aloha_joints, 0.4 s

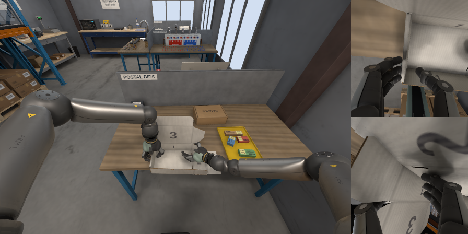R joints 61 45 -115 96 20 -18 -45, 604 -102 46, 69 53 -49, -72 57 -40, 68, tips 0 -47 144, 23 33 146, 0 38 146, -23 39 146. L joints 95 20 -118 93 -66 3 -108, 525 110 105, 0 4 -100, -1 -100 -4, 30, tips 0 23 145, 23 -24 147, 0 -25 147, -23 -25 147. Torso joints 810. Base. Camera 138 -4 744, 75 -2 -66, -3 -100 0
[1.655, 0.347, -2.052, 1.617, -1.149, 0.046, -1.893, 0.23, 0.000, 0.023, 0.145, 0.023, -0.024, 0.147, 0.000, -0.025, 0.147, -0.023, -0.025, 0.147, 1.063, 0.788, -2.001, 1.667, 0.345, -0.310, -0.793, 0.54, 0.000, -0.047, 0.144, 0.023, 0.033, 0.146, 0.000, 0.038, 0.146, -0.023, 0.039, 0.146, 0.810, 0.000, 0.000, 0.000]

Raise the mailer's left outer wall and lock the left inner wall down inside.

[1.619, 0.518, -1.984, 1.685, -0.983, 0.087, -1.989, 0.22, 0.000, 0.023, 0.145, 0.023, -0.023, 0.147, 0.000, -0.022, 0.147, -0.023, -0.023, 0.147, 1.053, 0.784, -2.006, 1.662, 0.356, -0.317, -0.802, 0.52, 0.000, -0.045, 0.145, 0.023, 0.038, 0.147, 0.000, 0.038, 0.146, -0.023, 0.038, 0.146, 0.809, 0.000, 0.000, 0.000]
